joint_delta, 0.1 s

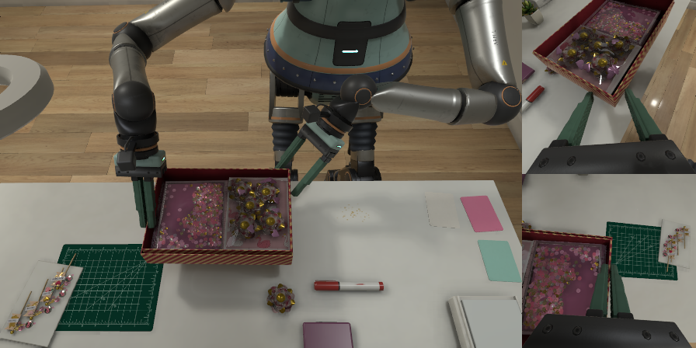R joints 30 64 -20 103 -124 76 21, 524 -420 116, 55 -3 -83, -2 -100 3, 4. L joints 62 11 -81 107 -144 64 41, 415 -148 89, 42 -58 -70, -82 -58 0, 56. Torso joints 253. Camera 835 -185 731, -56 -2 -83, -1 100 -2

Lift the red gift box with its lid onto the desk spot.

R528442470566457558574497 L499599504580518466484495
